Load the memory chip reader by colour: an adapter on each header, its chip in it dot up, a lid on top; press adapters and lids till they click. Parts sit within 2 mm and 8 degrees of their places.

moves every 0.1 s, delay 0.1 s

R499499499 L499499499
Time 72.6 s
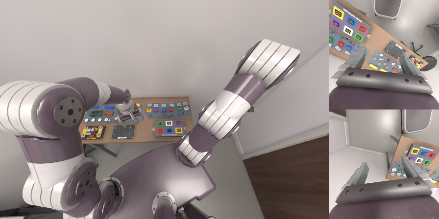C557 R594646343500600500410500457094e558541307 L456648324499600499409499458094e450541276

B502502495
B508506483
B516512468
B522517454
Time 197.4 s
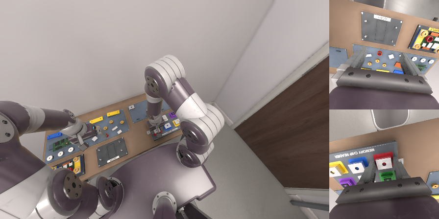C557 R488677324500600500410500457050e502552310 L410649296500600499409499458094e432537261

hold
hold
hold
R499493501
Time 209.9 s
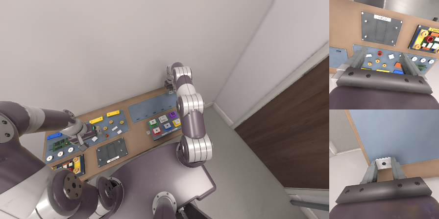C557 R513685414500600501408500460039e521591355 L410649296500600499409499458094e432537260

R500487481
R501486471
R502485462
R502486457499499500500
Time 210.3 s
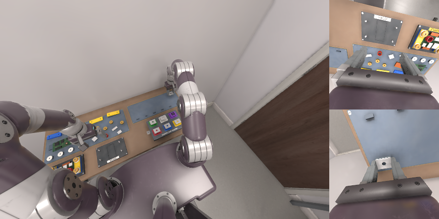C557 R513680406500600502408501460039e521581350 L410649296500600499409499458094e432537260

R502488454
R502489453499499500500
R502489453
R502490453499499500500
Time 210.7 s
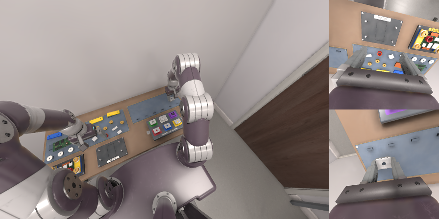C557 R514675387500600502409501459039e522566340 L410649296500600499409499458094e432537260

R502492452
R502493453499499500500
R502495459
R501498467
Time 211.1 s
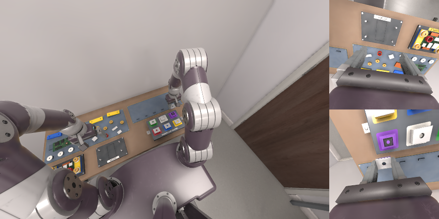C557 R515672367500600502410501457039e522556329 L410649296500600499409499458094e432537261

R501501477
R501503487
R501502494
hold
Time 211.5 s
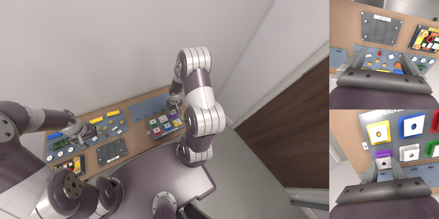C557 R516672357500600501410500457039e522553324 L410649297500600499409499458094e432537261

hold
R500499499
R500500499
R500504499
R500508500500499500500
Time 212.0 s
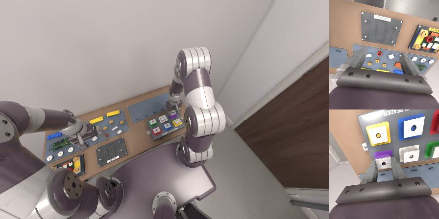C557 R516673356500600501410500457039e522553324 L410649296500600499409499458094e432537261

R500508500
R500507500
R500507499
R500507499
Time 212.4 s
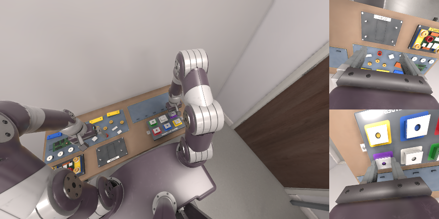C557 R516676356500600500410500456039e521556327 L410649296500600499409499458094e432537261

R500510499
R500513499
R500513499499500501500
hold
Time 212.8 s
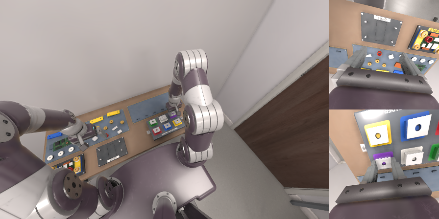C557 R516677357500600501410501456039e521557329 L410649297500600500409499458094e432537262

hold
R500505499
R500499499
R500498499
hold
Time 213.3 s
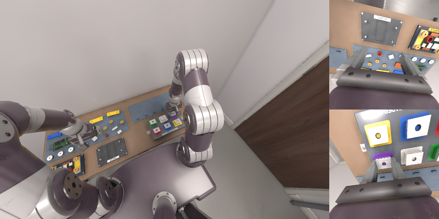C557 R516677356500600500410500456039e522556327 L410649296500600499409499458094e432537261

hold
hold
R500498499500500500511
hold
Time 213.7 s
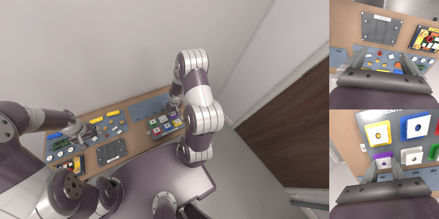C557 R516677356500600500410500456039e522556327 L410649296500600499409499458094e432537261

hold
hold
R500499499
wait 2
R499492498
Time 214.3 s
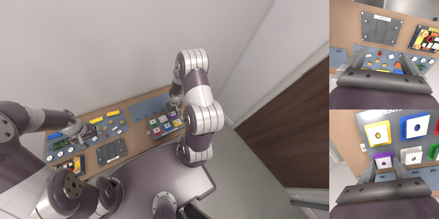C557 R516676356500600500410500456050e522556327 L410649296500600499409499458094e432537261

R498484497500500500520
R495475495
R491468492
R489466491
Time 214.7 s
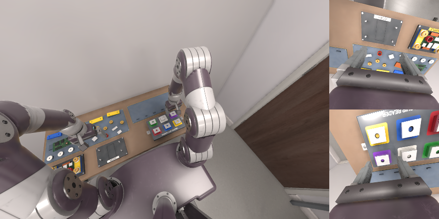C557 R514670355500600500410500456070e522551322 L410649296500600499409499458094e432537260

R490469491
R492477493
R494486495
R497494497
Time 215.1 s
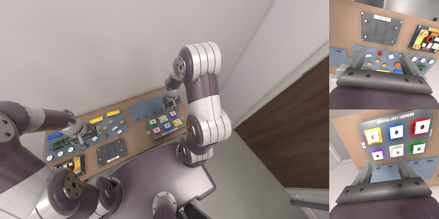C557 R510657352500600501410500456070e522544312 L410649297500600499409499458094e432537261

hold
R500499500500499500500
hold
hold
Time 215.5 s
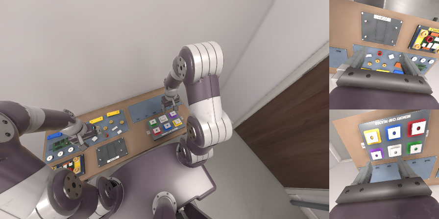C557 R509655351500600500410500456070e522543310 L410649296500600499409499458094e432537261

hold
hold
hold
hold
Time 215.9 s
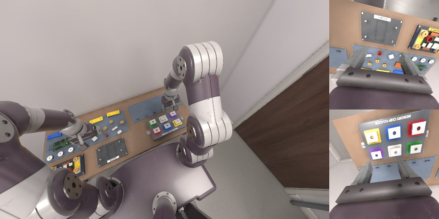C557 R509655352500600500410500456070e522543310 L410649296500600499409499458094e432537261

hold
hold
hold
hold
